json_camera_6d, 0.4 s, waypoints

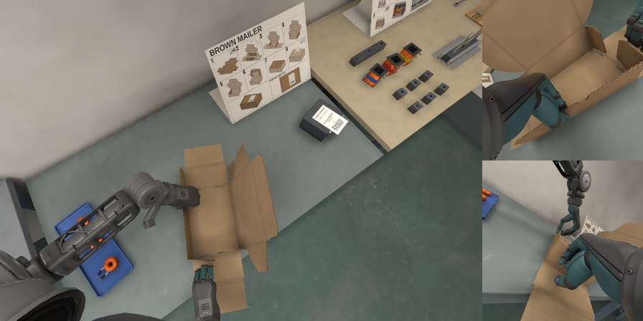R -116 362 731, -7 -6 100, -15 -99 -7, 25, tips 15 27 124, 20 67 126, 3 67 125, -12 67 122. L -181 154 797, -20 38 90, -96 9 -26, 0, tips 15 -31 123, 20 -42 123, 3 -44 123, -12 -44 121. Base. Head 26 69. Camera 1639, 0 -36 -93
{"right": {"position": [-0.116, 0.362, 0.731], "rotation": [-0.986, 0.157, -0.061, -0.152, -0.986, -0.071], "gripper": 0.025, "thumb": [0.015, 0.027, 0.124], "index": [0.020, 0.067, 0.126], "middle": [0.003, 0.067, 0.125], "ring": [-0.012, 0.067, 0.122]}, "left": {"position": [-0.181, 0.154, 0.797], "rotation": [0.179, 0.920, -0.349, -0.963, 0.091, -0.255], "gripper": 0.000, "thumb": [0.015, -0.031, 0.123], "index": [0.020, -0.042, 0.123], "middle": [0.003, -0.044, 0.123], "ring": [-0.012, -0.044, 0.121]}, "base": [0.000, 0.000, 0.000], "head": [0.452, 1.199]}

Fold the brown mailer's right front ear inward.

{"right": {"position": [-0.114, 0.355, 0.736], "rotation": [-0.986, 0.158, -0.057, -0.155, -0.986, -0.060], "gripper": 0.025, "thumb": [0.015, 0.027, 0.124], "index": [0.021, 0.066, 0.125], "middle": [0.003, 0.067, 0.125], "ring": [-0.012, 0.067, 0.122]}, "left": {"position": [-0.183, 0.159, 0.805], "rotation": [0.178, 0.919, -0.351, -0.962, 0.088, -0.258], "gripper": 0.000, "thumb": [0.018, -0.060, 0.111], "index": [0.019, -0.031, 0.117], "middle": [0.005, -0.038, 0.120], "ring": [-0.012, -0.042, 0.120]}, "base": [0.000, 0.000, 0.000], "head": [0.452, 1.199]}
